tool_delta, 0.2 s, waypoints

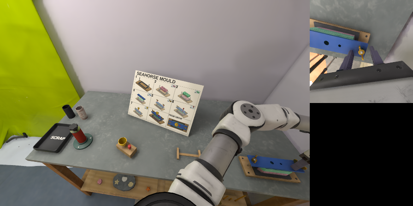R 613 540 223, -1 100 1, 94 1 33, 48. Base. Camera 621, 0 66 75, 100 0 0

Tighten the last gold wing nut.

R500500500500500500460 B500500500
